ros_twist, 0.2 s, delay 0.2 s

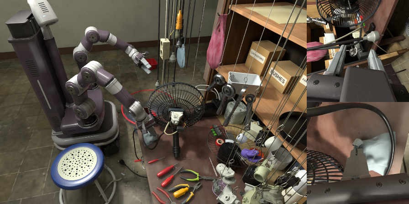R 437 -374 59, 43 -3 -90, -90 -11 -42, 2. L 490 38 240, 48 -82 -32, 6 39 -92, 50. Camera 280 -1108 915, 16 75 -64, 98 -20 0

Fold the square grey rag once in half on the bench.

right_twist: {linear: {x: 0.000, y: 0.000, z: 0.000}, angular: {x: 0.00, y: 0.00, z: 0.00}}
right_gripper: {position: 0.000}
left_twist: {linear: {x: 0.000, y: 0.000, z: 0.000}, angular: {x: 0.00, y: 0.00, z: 0.00}}
left_gripper: {position: 0.050}
